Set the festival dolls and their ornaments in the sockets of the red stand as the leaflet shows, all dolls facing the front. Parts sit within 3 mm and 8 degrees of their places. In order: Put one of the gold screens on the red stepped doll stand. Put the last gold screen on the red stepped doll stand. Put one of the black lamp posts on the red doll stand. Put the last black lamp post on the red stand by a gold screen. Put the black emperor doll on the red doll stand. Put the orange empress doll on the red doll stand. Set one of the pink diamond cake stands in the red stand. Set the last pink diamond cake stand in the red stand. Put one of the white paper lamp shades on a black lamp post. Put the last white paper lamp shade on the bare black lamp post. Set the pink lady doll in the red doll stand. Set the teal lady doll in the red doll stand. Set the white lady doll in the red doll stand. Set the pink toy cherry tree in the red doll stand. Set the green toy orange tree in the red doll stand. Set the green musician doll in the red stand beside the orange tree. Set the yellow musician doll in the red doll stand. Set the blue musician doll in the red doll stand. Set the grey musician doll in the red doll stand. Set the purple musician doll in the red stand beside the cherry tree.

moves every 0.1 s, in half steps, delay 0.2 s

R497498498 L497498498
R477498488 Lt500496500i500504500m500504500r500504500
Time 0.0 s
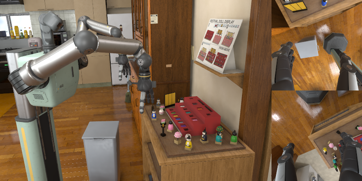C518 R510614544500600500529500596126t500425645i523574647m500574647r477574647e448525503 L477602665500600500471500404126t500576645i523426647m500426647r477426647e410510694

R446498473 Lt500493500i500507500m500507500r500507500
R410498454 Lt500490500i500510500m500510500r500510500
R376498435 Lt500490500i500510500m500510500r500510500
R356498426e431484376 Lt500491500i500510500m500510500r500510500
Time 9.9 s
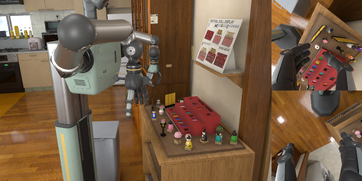C518 R498590478500600500536500593126t500425645i523574647m500574647r477574647e462510415 L533623678500600500584500555037t500529645i523474646m500474646r477474646e465525685

hold
L500486500500498500500e501488498
L502474504500492500500e505470494
L517476515498472499500e517462493
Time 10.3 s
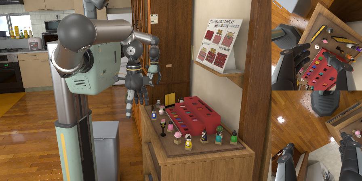C518 R498590478500600500536500593126t500425645i523574647m500574647r477574647e462510415 L533623678500600500583500555037t500529645i523474646m500474646r477474646e465525685

L533488526497450498500e534470495
L547502537497434498500e544490500
L553514543496426499500
L554522544496422499500
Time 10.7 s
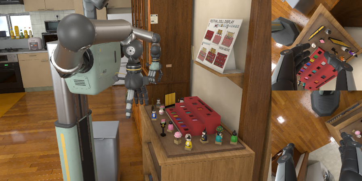C518 R498590478500600500536500593126t500425645i523574647m500574647r477574647e462510415 L537619681501600499570500571037t500529645i523474646m500474646r477474646e469519683

L554528544496422499500t500498499i500501500m500501500r500501500
L551532542496426499500t500495499i500504500m500504500r500504500
L550536541494426501500t500495500
L548540540494430501500i500504500m500504500r500504500
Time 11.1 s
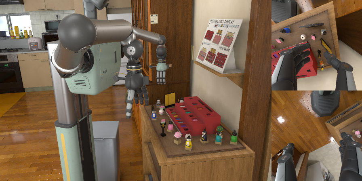C518 R499590478500600500536500593126t500425645i523574647m500574647r477574647e462510415 L550624691502600495519504598037t500529645i523474646m500474646r477474646e480524685

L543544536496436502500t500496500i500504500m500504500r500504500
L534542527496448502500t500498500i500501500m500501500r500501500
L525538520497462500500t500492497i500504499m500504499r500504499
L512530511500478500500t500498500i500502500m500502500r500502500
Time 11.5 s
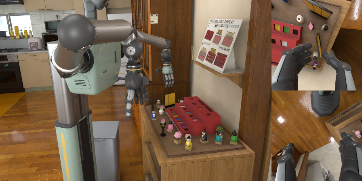C518 R498590478500600500536500593126t500425645i523574647m500574647r477574647e462510415 L561633700504600492466509594027t500524645i523479646m500479646r477479646e492533684

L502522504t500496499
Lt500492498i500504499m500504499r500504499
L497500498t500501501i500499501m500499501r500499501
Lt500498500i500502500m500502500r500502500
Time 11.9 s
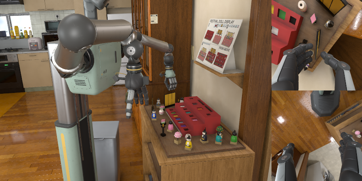C518 R498590478500600500536500593126t500425645i523574647m500574647r477574647e462510415 L565640703505600491449510586021t500520644i523481646m500481646r477481646e498537683

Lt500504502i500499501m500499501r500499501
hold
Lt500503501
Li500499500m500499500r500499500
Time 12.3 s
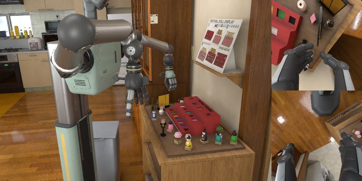C518 R498590478500600500536500593126t500425645i523574647m500574647r477574647e462510415 L565641703505600492449510586017t500517644i523482646m500482646r477482646e498537683

hold
L497496500
L494482498
L486466492
L461460479498498499500
L437468464e427472512
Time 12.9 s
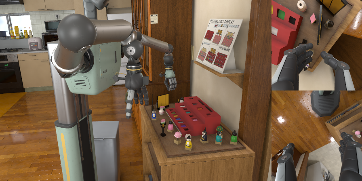C518 R498590478500600500536500593126t500425645i523574647m500574647r477574647e462510415 L565640703505600492450510586021t500520645i523481647m500481647r477481647e498537684

L434498465
L447528471
L470536483
L490528493
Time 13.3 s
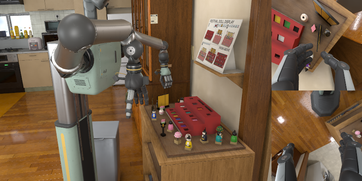C518 R498590478500600500536500593126t500425645i523574647m500574647r477574647e462510415 L554635697506599491449510585021t500520645i523481647m500481647r477481647e485531686

L498512499
hold
hold
hold
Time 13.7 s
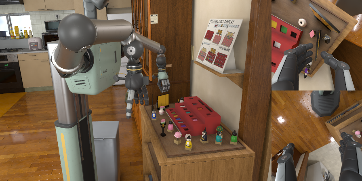C518 R499590478500600500536500593126t500425645i523574647m500574647r477574647e462510415 L550641695505599491449510585021t500520645i523481647m500481647r477481647e484531686

L498498499
hold
hold
hold
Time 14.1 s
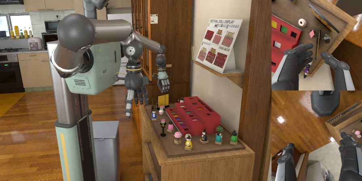C518 R498590478500600500536500593126t500425645i523574647m500574647r477574647e462510415 L550641695505599491449510585021t500520645i523481647m500481647r477481647e484531686

L495512496
L495528494
L496540495
L497544498t500499500i500502500m500502500r500502500
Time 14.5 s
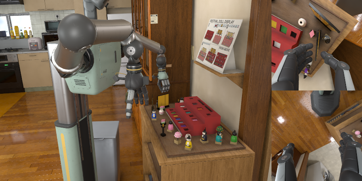C518 R498590478500600500536500593126t500425645i523574647m500574647r477574647e462510415 L550642695505599491449510585021t500520645i523481647m500481647r477481647e484532686

L497542498501502498500t500495500i500505500m500505500r500505500
L496532499
L496518499t500495500i500505500m500505500r500505500
Lt500495500i500505500m500505500r500505500
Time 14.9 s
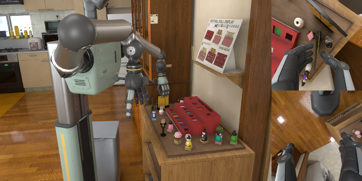C518 R498590478500600500536500593126t500425645i523574647m500574647r477574647e462510415 L550652694505599491450510586018t500519645i523483647m500483647r477483647e488534686

Lt500495500i500505500m500505500r500505500
L498498499t500495500i500505500m500505500r500505500
Lt500495500i500505500m500505500r500505500
Lt500501500i500505500m500505500r500505500
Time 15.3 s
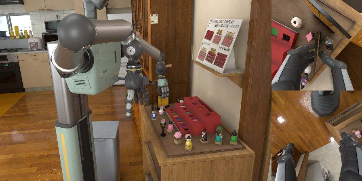C518 R498590478500600500536500593126t500425645i523574647m500574647r477574647e462510415 L550654694506599491450510586007t500513645i523489647m500489647r477489647e489535685

Lt500498499i500501499m500501499r500501499
Lt500494497i500502498m500502498r500502498
Lt500492496
Lt500492497i500503499m500503499r500503499
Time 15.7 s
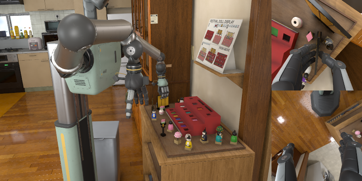C518 R498590478500600500536500593126t500425645i523574647m500574647r477574647e462510415 L550654694506599491450510586003t500513645i523492647m500492647r477492647e489535685

Lt500493498
Lt500494498
hold
hold
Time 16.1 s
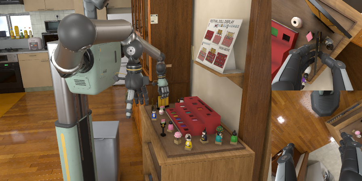C518 R498590478500600500536500593126t500425645i523574647m500574647r477574647e462510415 L550655694506599491450510586002t500511645i523491647m500491647r477491647e489535685

L498482499
L500462497500498500500
L506438485501490498500
L518422468502482494500e463490503
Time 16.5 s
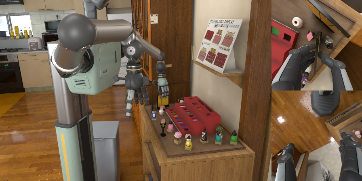C518 R498590478500600500536500593126t500425645i523574647m500574647r477574647e462510415 L550653694506599491450510586002t500511645i523491647m500491647r477491647e488535685

L531422451503470490500e463496503
L541428436502460487500
L550438428502454484500
L552446424500452483500
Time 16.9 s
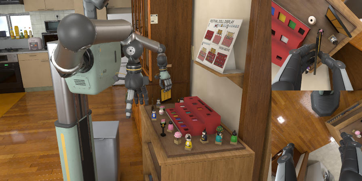C518 R498590478500600500536500593126t500425645i523574647m500574647r477574647e462510415 L555636686513599495436512575002t500511645i523491647m500491647r477491647e481532686

L555452424498452482500
L556456422497452480500
L559460422495452479500
L561464423492452480500
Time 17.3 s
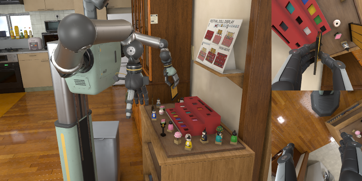C518 R498590478500600500536500593126t500425645i523574647m500574647r477574647e462510415 L568625670527596502415522548002t500511645i523491647m500491647r477491647e480533686

L563470422491452479500
L566478426490454476500
L569488432489458477500
L568498443490464480500
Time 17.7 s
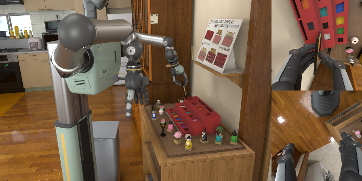C518 R498590478500600500536500593126t500425645i523574647m500574647r477574647e462510415 L582618653540591509409539514002t500511645i523491647m500491647r477491647e491536685

L561514463492474484500
L549526484495486489500
L527526497498494496500
L509518501
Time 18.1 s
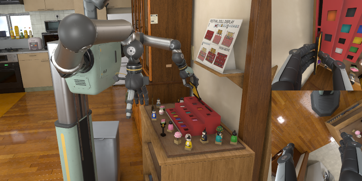C518 R499590478500600500536500593126t500425645i523574647m500574647r477574647e462510415 L597620643549586513414550490002t500511645i523491647m500491647r477491647e506541681

hold
L497500500501500498500
hold
hold
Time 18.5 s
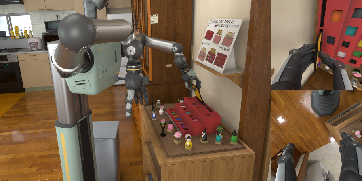C518 R498590478500600500536500593126t500425645i523574647m500574647r477574647e462510415 L600623643549586513415551488002t500511645i523491647m500491647r477491647e509543680

L498496499
hold
hold
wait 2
L498500496501500496500
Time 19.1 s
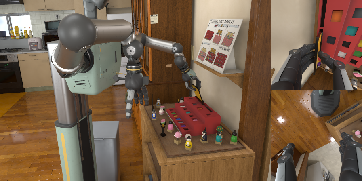C518 R498590478500600500536500593126t500425645i523574647m500574647r477574647e462510415 L600623643550586513415551488002t500511645i523491647m500491647r477491647e509543680

L499504494501500491500
L499508494501502491500
L498508496503502492500
L500508497
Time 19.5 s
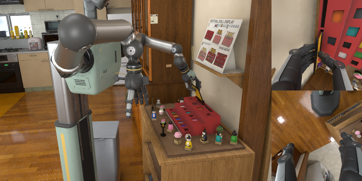C518 R498590478500600500536500593126t500425645i523574647m500574647r477574647e462510415 L601624642552584514417554488002t500511645i523491647m500491647r477491647e509543680

L501506498
L501506498
L501504496498500499500
L500502493
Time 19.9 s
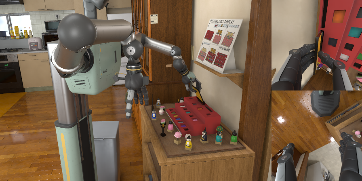C518 R498590478500600500536500593126t500425645i523574647m500574647r477574647e462510415 L601626642555582514418557490002t500511645i523491647m500491647r477491647e509543680

L497502498496502499500
L496500505492504501500
L503496507494506508500
L508492503495506516500
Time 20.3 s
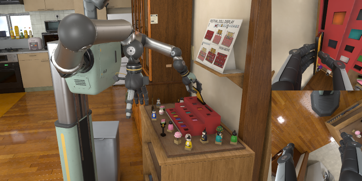C518 R498590478500600500536500593126t500425645i523574647m500574647r477574647e462510415 L602628641556582513418557489002t500511645i523491647m500491647r477491647e509543680

L510494500497504518500
L510494500498500516500
L508494499501500516500
L510494500499500514500
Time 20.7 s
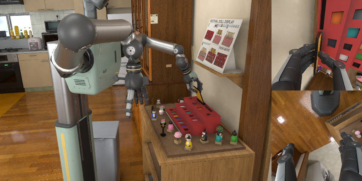C518 R498590478500600500536500593126t500425645i523574647m500574647r477574647e462510415 L603627643548588507413548490002t500511645i523491647m500491647r477491647e511543679

L510494500499500514500
L508494499499496512500
L502496497501492506500
L498498499500492500500
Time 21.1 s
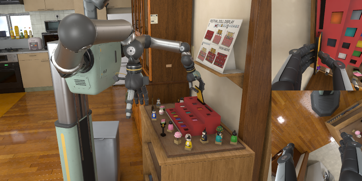C518 R498590478500600500536500593126t500425645i523574647m500574647r477574647e462510415 L606627643537593507408537490002t500511645i523491647m500491647r477491647e518546675

L499500502497496498500
L496502505497502498500
L496502505498504499500
L499500502500504500500
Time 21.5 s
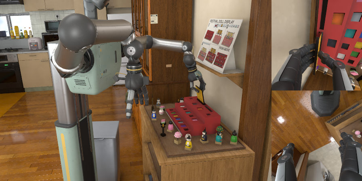C518 R499590478500600500536500593126t500425645i523574647m500574647r477574647e462510415 L607627643534594508408535485002t500511645i523491647m500491647r477491647e519546674

hold
hold
hold
hold
